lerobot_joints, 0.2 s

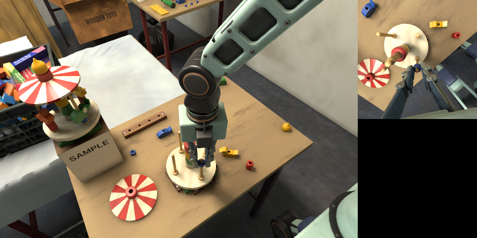R joints -2 16 24 130 -10 36 -116, 352 148 146, 0 0 -100, -49 -87 0, 19. Torso joints 355. Base. Camera 105 330 656, 59 -31 -75, -53 -85 -7
{"j1.pos": -2.3, "j2.pos": 15.6, "j3.pos": 24.5, "j4.pos": 129.9, "j5.pos": -10.3, "j6.pos": 36.4, "j7.pos": -116.2, "grip.pos": 14, "t1.pos": 355.0, "forward.pos": 0.0, "left.pos": 0.0, "turn_left.pos": 0.0}

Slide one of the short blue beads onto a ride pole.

{"j1.pos": -4.5, "j2.pos": 20.4, "j3.pos": 22.2, "j4.pos": 131.0, "j5.pos": -14.4, "j6.pos": 30.7, "j7.pos": -112.6, "grip.pos": 7, "t1.pos": 355.0, "forward.pos": 0.0, "left.pos": 0.0, "turn_left.pos": 0.0}
